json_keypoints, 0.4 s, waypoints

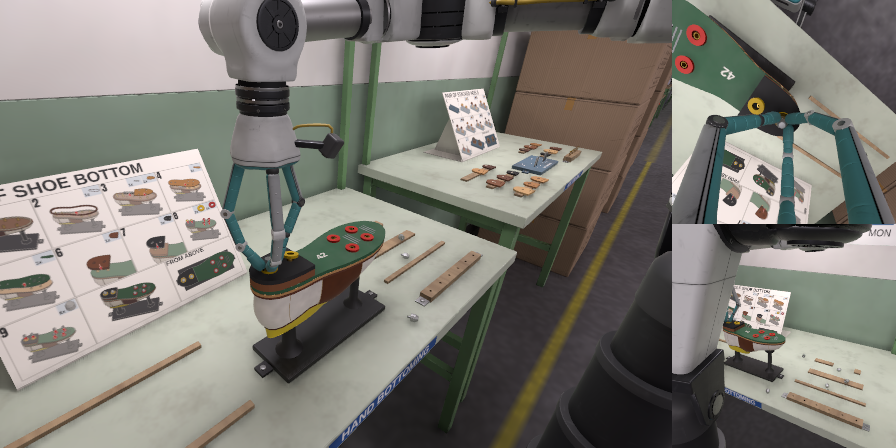R 504 164 209, 0 0 -100, 16 99 0, 9, tips 0 -12 198, 6 5 199, -7 11 200. Base. Camera 242 495 482, 39 -80 -45, -89 -46 5
{"arm": {"points": [504.8, 163.7, 329.0, 502.2, 149.5, 209.0, 506.8, 178.0, 209.0], "thumb": [0.0, -11.5, 198.3], "index": [6.3, 5.1, 198.7], "middle": [-6.6, 11.0, 199.5]}, "base": [0.0, 0.0, 0.000]}

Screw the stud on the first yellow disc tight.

{"arm": {"points": [507.3, 162.4, 329.8, 504.7, 145.5, 209.9, 510.2, 179.1, 209.8], "thumb": [0.0, -15.3, 198.5], "index": [8.4, 6.3, 198.8], "middle": [-9.9, 11.4, 199.7]}}
